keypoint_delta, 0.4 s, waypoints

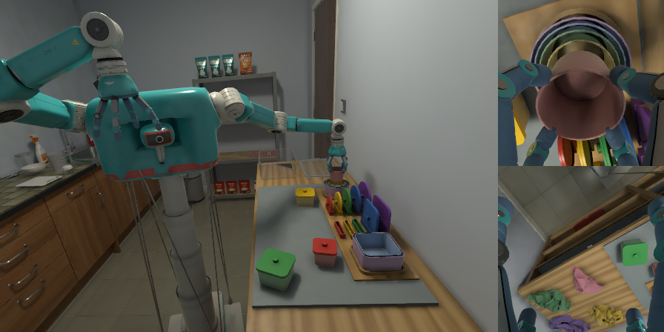R -308 99 607, 0 100 0, 99 0 15, 126, tips 0 -73 123, 72 0 123, 0 72 123, -72 0 123. L 405 479 1175, 1 100 0, 89 -1 45, 65, tips 0 39 123, 39 0 123, 0 -40 123, -40 0 123. Base. Camera 1485, -3 34 94, 100 9 0

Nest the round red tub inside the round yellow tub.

R500500500t500500500m500500500 L500542500485501494512499506t500489498i485500497m500516497r516500496 B500500500
